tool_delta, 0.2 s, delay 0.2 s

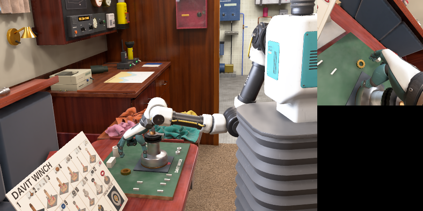R -128 582 1269, -1 100 0, -99 -1 17, 80, tips 15 -1 125, 23 94 125, 7 94 125, -10 41 66, -21 39 60. Base. Camera 677, -1 28 96, 100 4 0

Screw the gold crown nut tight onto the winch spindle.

R514534542501500498500t500500500i500500500m500501500r500500499l500500500 B500500500
